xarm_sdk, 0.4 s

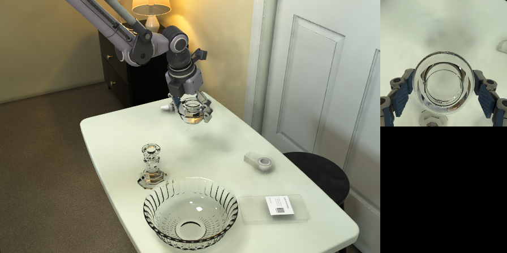R 583 80 802, 28 15 -95, 49 -87 1, 78. Camera 165 -710 1344, 39 74 -55, 89 -46 0
arm.set_servo_cartesian([583.2, 80.4, 802.0, 179.6, -18.4, 29.5])
arm.set_gripper_position(627)

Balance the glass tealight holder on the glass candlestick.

arm.set_servo_cartesian([541.8, 65.5, 821.0, 179.5, -18.6, 30.3])
arm.set_gripper_position(548)
